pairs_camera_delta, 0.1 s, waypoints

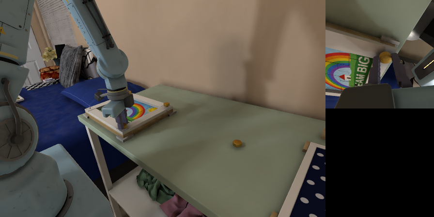R -132 44 617, 10 90 42, -25 43 -87, 23. Base. Camera 341, -10 -90 -42

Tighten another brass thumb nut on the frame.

position x=+0 y=+0 z=+0 rotation rx=+0.9 ry=+3.2 rz=+1.7 grip=-22 | base forward=+0 left=+0 turn_left=+0.0
